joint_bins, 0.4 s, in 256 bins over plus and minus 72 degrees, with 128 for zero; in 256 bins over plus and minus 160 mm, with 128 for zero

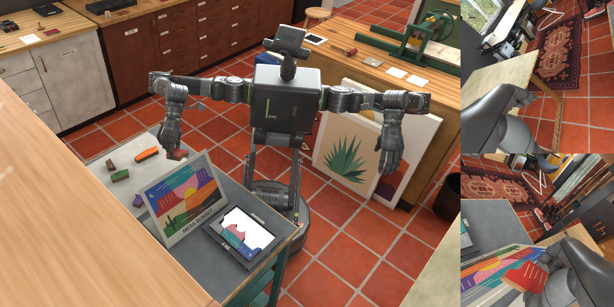R joints 107 92 -75 125 81 -83 39, 389 -398 1023, 0 0 -100, 99 -10 0, 25, tips 15 19 124, 15 74 125, 6 45 63, -10 43 56, -22 41 51. L joints 111 97 -70 135 91 -87 39, 329 363 1042, 0 0 -100, -100 0 0, 96, tips 15 12 123, 21 -106 124, 4 -106 125, -13 -107 122, -28 -104 102. Torso joints 224. Base. Camera 1310 -62 1913, -73 -10 -68, -15 99 1

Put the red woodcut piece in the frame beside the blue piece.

124 90 127 129 110 105 180 26 128 128 128 128 128 128 128 128 128 128 128 128 128 128 128 128 128 128 128 128 128 128 255 128 128 128 128 128 128 128 128 128 128 128 128 128 128 128 128 128 128 128
